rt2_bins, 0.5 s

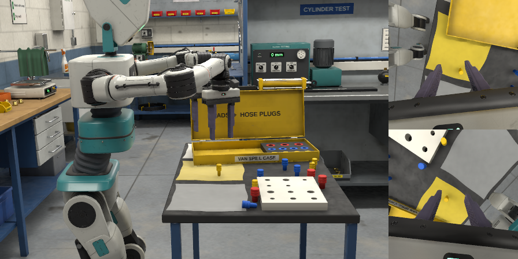R 464 -127 178, 0 0 -100, -94 -34 0, 60. L 411 14 178, 0 0 -100, 94 33 0, 60. Base. Camera 315 -1767 576, 3 97 -22, 100 -4 -3

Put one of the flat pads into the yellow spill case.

0 128 129 128 128 128 128 136 128 128 128 128 128 128 136 148 126 78
